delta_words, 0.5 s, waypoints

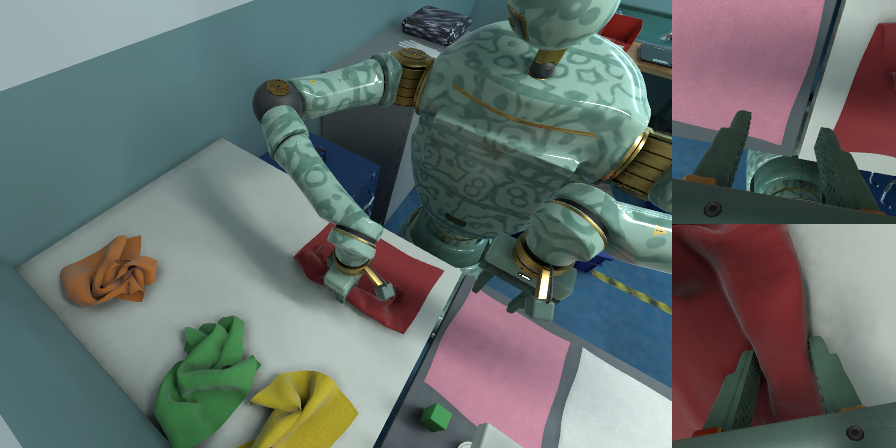R 47 610 288, 0 100 1, -58 1 -81, 39. L 296 482 221, 0 100 0, -81 0 59, 51. Base. Camera 1405, 3 79 61, 100 -4 0

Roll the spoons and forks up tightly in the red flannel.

R right 0 tipaway 0 close 8 B500500500
